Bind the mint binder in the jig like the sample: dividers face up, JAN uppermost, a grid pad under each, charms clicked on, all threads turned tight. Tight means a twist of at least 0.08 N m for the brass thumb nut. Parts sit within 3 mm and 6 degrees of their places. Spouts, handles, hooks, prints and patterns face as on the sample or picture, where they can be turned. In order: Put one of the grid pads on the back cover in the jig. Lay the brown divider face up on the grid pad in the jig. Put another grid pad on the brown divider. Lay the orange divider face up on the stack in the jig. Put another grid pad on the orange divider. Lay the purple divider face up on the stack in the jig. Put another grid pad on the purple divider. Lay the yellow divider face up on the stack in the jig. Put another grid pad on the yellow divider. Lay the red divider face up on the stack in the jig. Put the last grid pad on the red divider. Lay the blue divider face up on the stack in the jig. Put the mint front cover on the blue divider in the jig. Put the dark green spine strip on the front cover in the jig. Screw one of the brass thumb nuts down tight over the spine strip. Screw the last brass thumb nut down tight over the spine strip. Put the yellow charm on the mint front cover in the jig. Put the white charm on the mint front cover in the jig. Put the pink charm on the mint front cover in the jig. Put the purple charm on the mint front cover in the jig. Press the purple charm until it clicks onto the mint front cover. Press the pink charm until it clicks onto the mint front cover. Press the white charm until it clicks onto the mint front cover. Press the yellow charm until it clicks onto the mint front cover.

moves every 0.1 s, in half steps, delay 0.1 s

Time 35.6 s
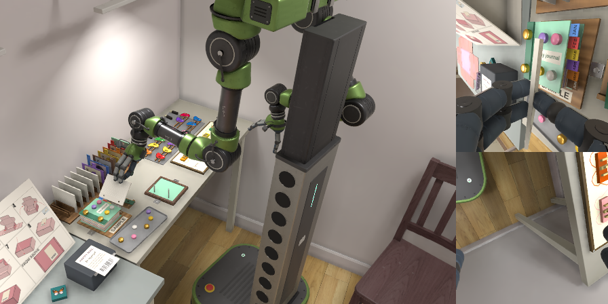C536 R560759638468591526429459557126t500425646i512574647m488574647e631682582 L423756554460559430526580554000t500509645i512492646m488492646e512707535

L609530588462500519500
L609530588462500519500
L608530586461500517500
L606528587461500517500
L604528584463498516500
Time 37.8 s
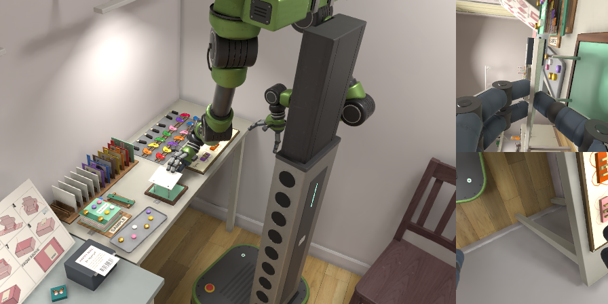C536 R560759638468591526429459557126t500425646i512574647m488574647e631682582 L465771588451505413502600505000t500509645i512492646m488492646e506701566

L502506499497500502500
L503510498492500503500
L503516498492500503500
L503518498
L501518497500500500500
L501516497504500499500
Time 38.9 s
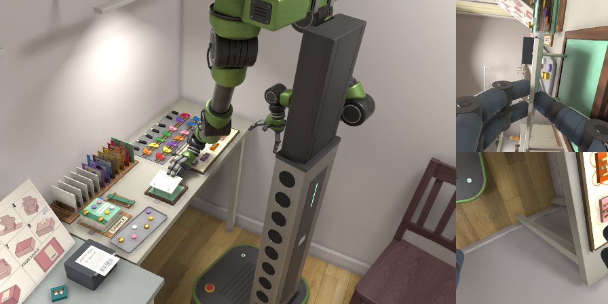C536 R560759638468591526429459557126t500425646i512574647m488574647e631682582 L465776587451507413503600506000t500509645i512492646m488492646e505700570

L501500497500500500500
hold
hold
L499502498506500498500t500496499i500504499m500503499
L501504497514500493500t500500501i500501500m500501500
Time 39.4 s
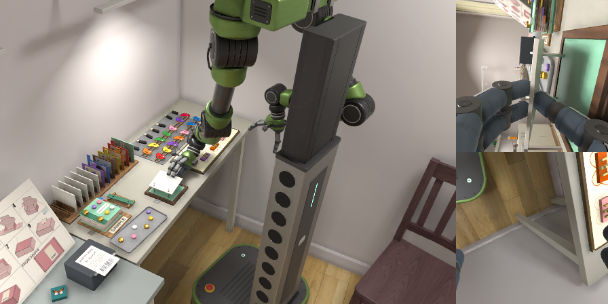C536 R560759638468591525429459557126t500425646i512574647m488574647e631682582 L465776587451507413503600507000t500509645i512492646m488492646e505700569

L499506496525500487500t500501500i500498500m500498500
L498506494533500484500t500503500i500497500m500497500
L497508492539500483500t500504499i500496499m500496499
L496508491542500480500m500497500
L496510491544500479500i500498500m500498500
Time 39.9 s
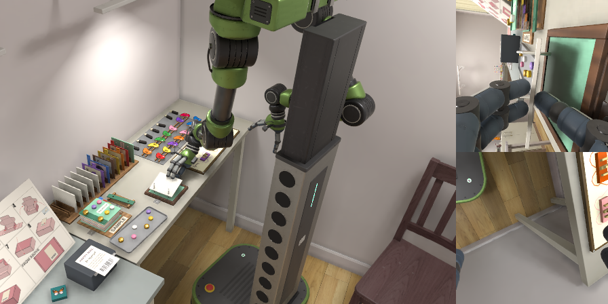C536 R560759638468591525429459557126t500425646i512574647m488574647e631682582 L465779586453529417513596526007t500512645i512489646m488489646e508705553

L497510492544500479500
L502508499545500481500
L503504505545500481500
L506494513545500481500
L507482517542500480500
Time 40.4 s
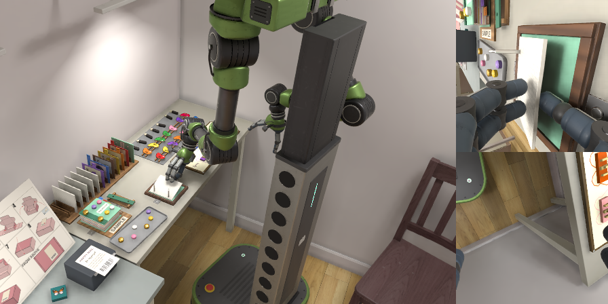C536 R560759638468591526429459557126t500425646i512574647m488574647e631682582 L465781586459557429525582552010t500514645i512487646m488488646e511706540

L496458515542500480500
L477440509542500480500
L439436503540500480500i500499500m500499500
L403442501535500481500t500501500
L378448499532498483500
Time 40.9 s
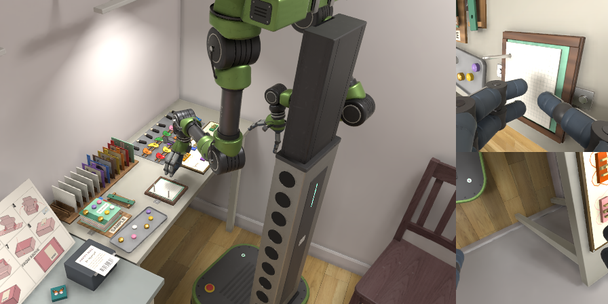C536 R560759638468591526429459557126t500425646i512574647m488574647e631682582 L460772589471583452536556575010t500514645i512487646m488487646e515706531

L366452503530498484500
L362452501527498483500
L362454501527500483500m500499500
L364452499527500483500
L364452499529498482500
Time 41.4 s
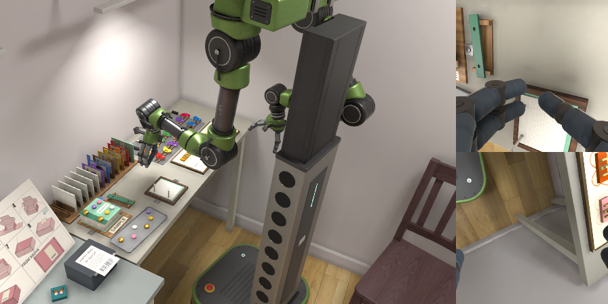C536 R560759638468591526429459557126t500425646i512574647m488574647e631682582 L436764591482593469540536584011t500515645i512486646m488487646e507706540

L364454499529498482500
L368460499527498483500
L385486499525500487500
L410514499519500489500
L444534500513500494500
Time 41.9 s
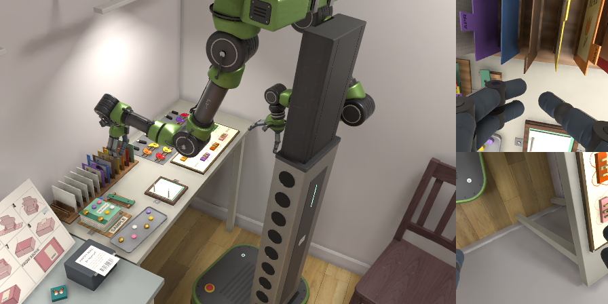C536 R560759638468591526429459557126t500425646i512574647m488574647e631682582 L409756592494599488543513589012t500515645i512486646m488486646e484701548

L471536500
L492526498
hold
hold
hold
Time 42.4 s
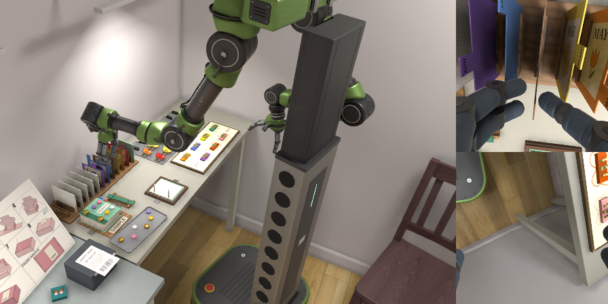C536 R560759638468591526429459557126t500425646i512574647m488574647e631682582 L402762592497600494543507590012t500515645i512486646m488486646e476698549

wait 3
L503498501
hold
hold
L503506501
L503514501
L502520499
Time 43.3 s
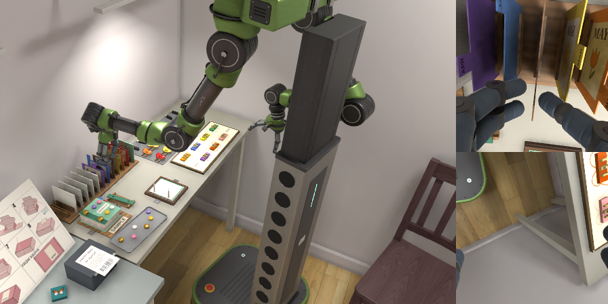C536 R560759638468591526429459557126t500425646i512574647m488574647e631682582 L402763592497600494543507590012t500515645i512486646m488486646e476698549

L502520499
L502514499
hold
L502502499
hold
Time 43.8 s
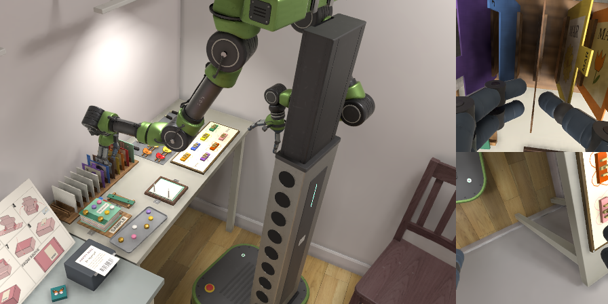C536 R560759638468591526429459557126t500425646i512574647m488574647e631682582 L402767592497600494543507590012t500515645i512486646m488486646e476698549

hold
L503502501498498501500t500497500i500504500m500503500
L503502501497500502500t500496500m500504500
L504502502495500503500i500504500
Lt500496500i500505500m500504500
L503500501497500502500t500496500i500505500m500504500
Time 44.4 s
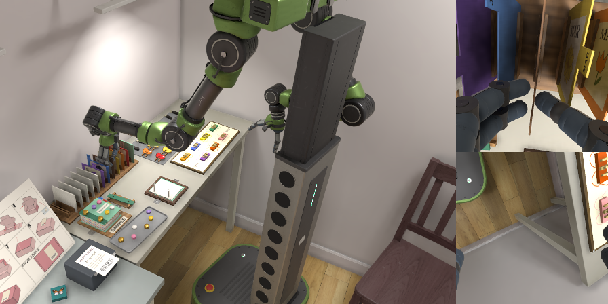C536 R560759638468591526429459557126t500425646i512574647m488574647e631682582 L402767592496600491543510590004t500511645i512490646m488490646e476698549

Li500505500m500504500
L503496501t500496500i500504500m500504500
L502492499t500499500i500501500m500501500
L502478499t500496498i500503498m500502499
L504460499t500493496i500506496m500505497
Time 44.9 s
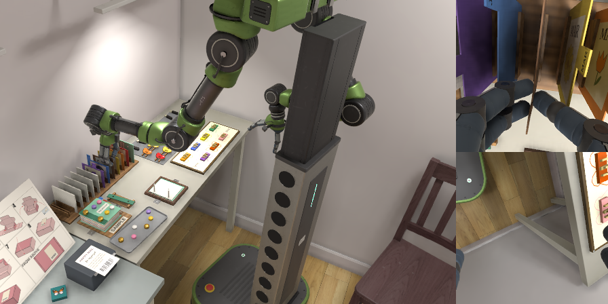C536 R560759638468591526429459557126t500425646i512574647m488574647e631682582 L402766592495599491543510590000t500509646i512493647m488492647e477698549

L516438499494500502500t500492496i500507497m500506497
L534428496486500505500
L561438494475500510500
L586456491467500516500i500507497
L605474491459500518500
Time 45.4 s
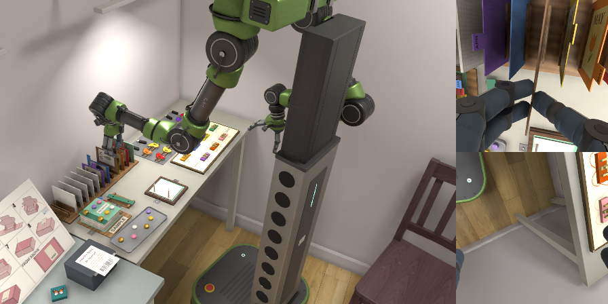C536 R560759638469591526429459557126t500425646i512574647m488574647e631682582 L410755591490597480542522588000t500508645i512494646m488493646e485701549

L611484489458500520500
L610490487456498521500
L606498488456498521500
L601506488456500521500
L595512490456500521500
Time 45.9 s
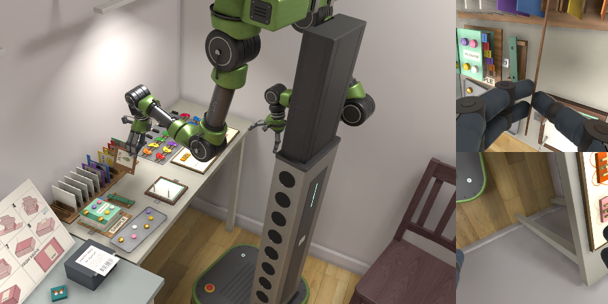C536 R560759638468591526429459557126t500425646i512574647m488574647e631682582 L432753588477584451536554576000t500508645i512494646m488493646e502705545

L592518492456500521500
L589522492455500519500
L588526493455500519500
L588528493456500521500
L585528493458500520500
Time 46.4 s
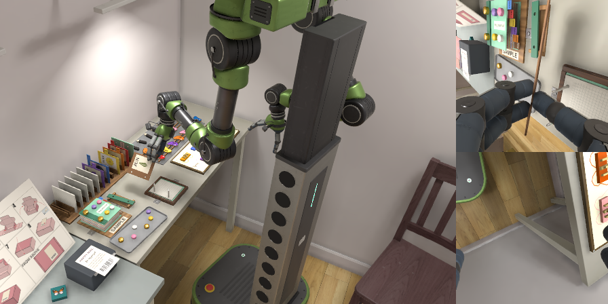C536 R560759638468591526429459557126t500425646i512574647m488574647e631682582 L448756586467563430527577557000t500508645i512494646m488493646e507706543

L585528493458500520500
L583530494458498520500
L582530492458498520500
L575530492461498517500
L564532495467500516500
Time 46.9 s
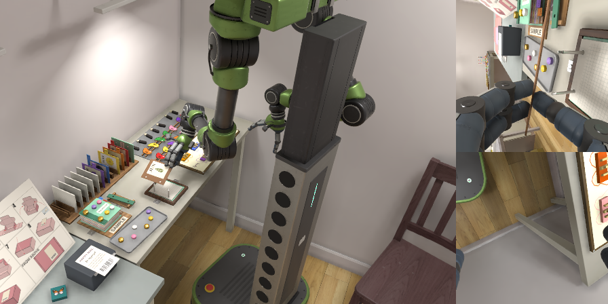C536 R560759638468591526429459557126t500425646i512574647m488574647e631682582 L466762584460531414513595528000t500508645i512494646m488493646e509706547

L545534495476500511500
L529534497
L514524495494500502500
L505514497
hold
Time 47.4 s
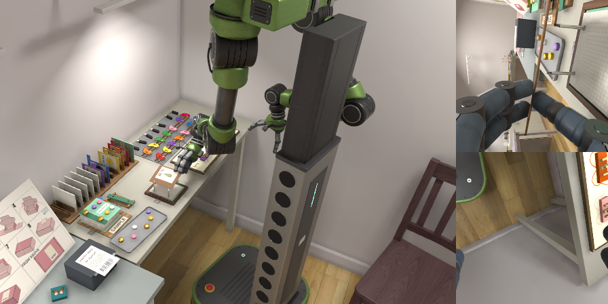C536 R560759638468591526429459557126t500425646i512574647m488574647e631682582 L473767583458519411508598517000t500508645i512494646m488493646e509705552

hold
L500500500
hold
L500502500502500503500
L500508500503498508500
L502514499504498509500
L502516499503498508500
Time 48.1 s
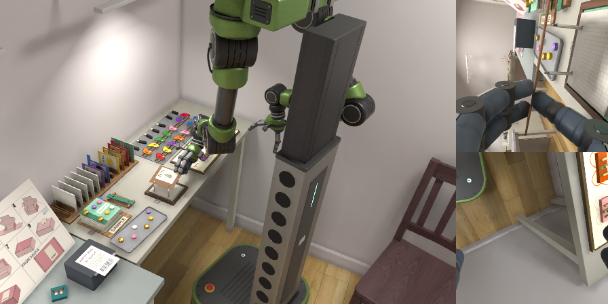C536 R560759638468591526429459557126t500425646i512574647m488574647e631682582 L473768584458519411507598518000t500508645i512494646m488493646e509705553

L501518497502500506500
L499520498502500503500
L499526498503500501500
L499534498506500498500
L501538497508500497500
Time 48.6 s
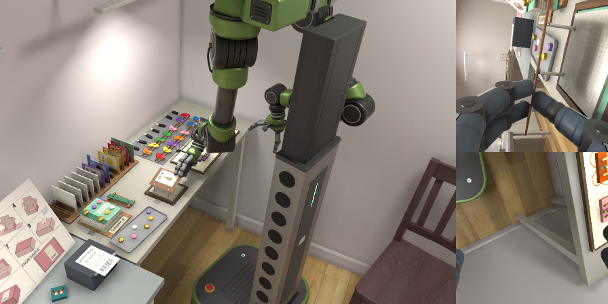C536 R560759638468591526429459557126t500425646i512574647m488574647e631682582 L473772583458519411503598520000t500508645i512494646m488493646e509704554

L501536497508500497500
L501528497
L499516498503500498500
L499508498
hold
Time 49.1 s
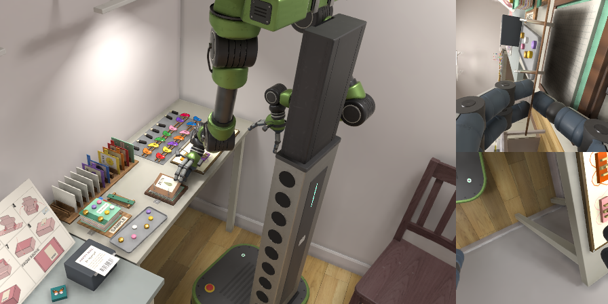C536 R560759638468591526429459557126t500425646i512574647m488574647e631682582 L472779583458523412505597523000t500508645i512494646m488493646e509704556

hold
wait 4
L499500498
hold
hold
L499502498507500495500t500496499i500503499m500503499
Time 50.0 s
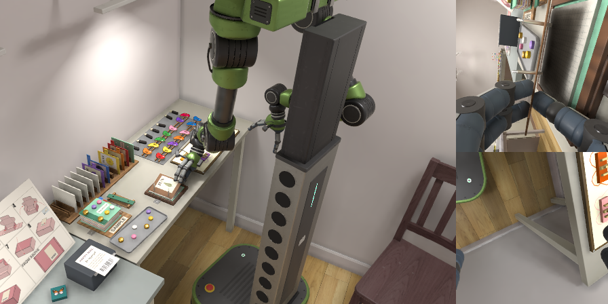C536 R560759638468591526429459557126t500425646i512574647m488574647e631682582 L472779583458523412505597524000t500508645i512494646m488493646e509704556

L498502497513502491500t500500501i500501500m500501500
L498502494524502486500t500502500i500498500m500498500
L497500492531502481500t500503500i500497500m500497500
L496500491536502478500t500504499i500496500m500496500
L497500492537502477500t500505500i500494500m500495500
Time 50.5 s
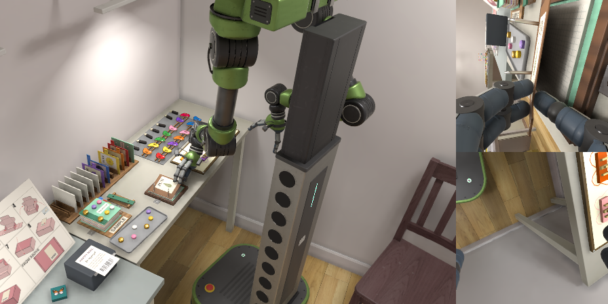C536 R560759638468591525429459557126t500425646i512574647m488574647e631682582 L472780583460538417514592536002t500510645i512492647m488491646e510706545

L500500500536502478500
L505500511531502481500i500496500
L510500525527502486500
L516498533525500487500
L516494537526500489500
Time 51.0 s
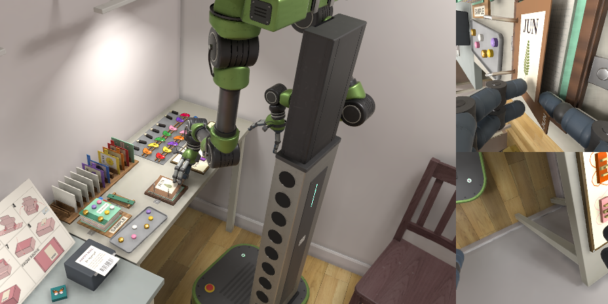C536 R560759638468591526429459557126t500425646i512574647m488574647e631682582 L473781584466560428526580554011t500515645i512487647m488487646e512707537

L513486533526500489500
L504466519531500486500
L487448502535500483500
L449446479533500484500
L413458458529500490500
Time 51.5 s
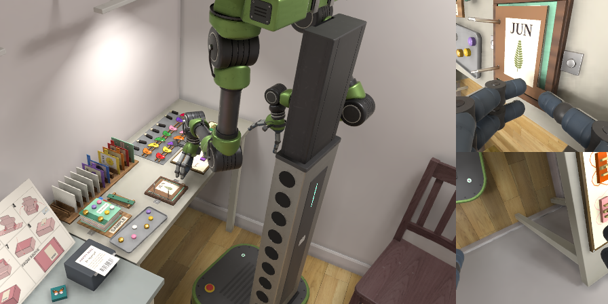C536 R560759638468591525429459557126t500425646i512574647m488574647e631682582 L474776590474578444534562571011t500515645i512486647m488486646e515706529

L388470446524502493500
L374478441523502494500
L371480441520502494500
L369482440518500495500
L370482439518500495500
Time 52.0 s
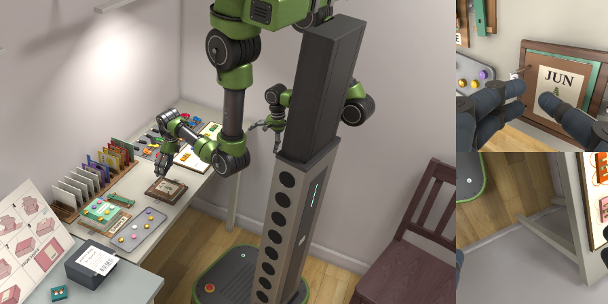C536 R560759638468591526429459557126t500425646i512574647m488574647e631682582 L453770581479588458537547580011t500515645i512486647m488486646e518706529

L370482439518502495500
L372482438518502495500
L371482441519502496500
L373482439519500496500
L373482439520500494500
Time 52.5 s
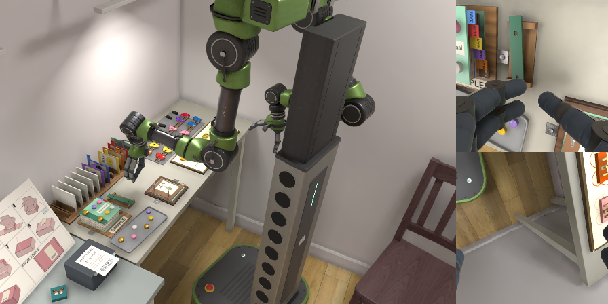C536 R560759638468591526429459557126t500425646i512574647m488574647e631682582 L424767568483594472540533586011t500515645i512486647m488486646e504706538

L372480438520500494500
L370480439520502494500
L370480439518502495500
L373480439518502495500
L375480438518500495500
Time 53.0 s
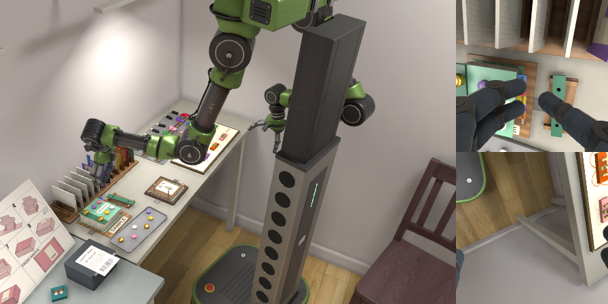C536 R560759638468591526429459557126t500425646i512574647m488574647e631682582 L400764558487598484542520589011t500515645i512486647m488486646e485702539

L377480442518500495500
L388482446518500495500
L403486455515500497500
L433500466511500498500
L461510478507500500500
